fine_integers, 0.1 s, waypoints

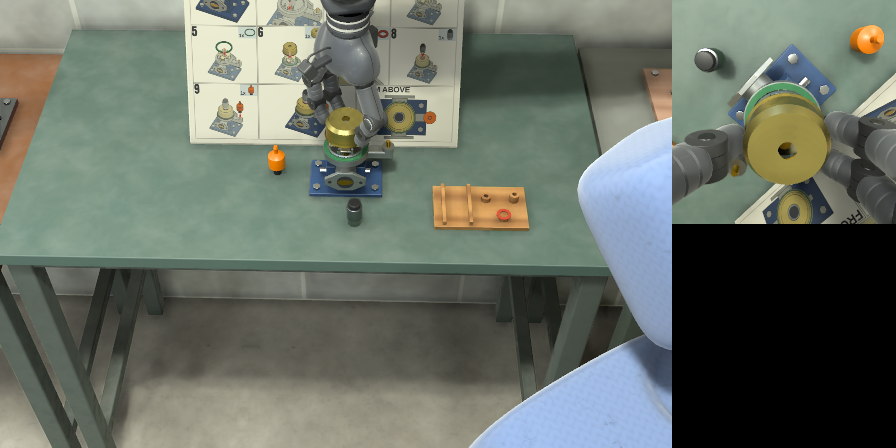R 767 80 126, 2 1 -100, 93 37 3, 53, tips 0 -38 176, 15 37 178, -15 38 178. Base. Camera -232 378 1070, 64 -18 -75, -28 -96 -1
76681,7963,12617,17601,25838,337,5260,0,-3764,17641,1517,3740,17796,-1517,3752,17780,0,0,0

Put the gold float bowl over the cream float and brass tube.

76503,7947,12602,17600,25839,333,3708,0,-2957,17494,1517,3225,17702,-1517,3290,17688,5,4,6
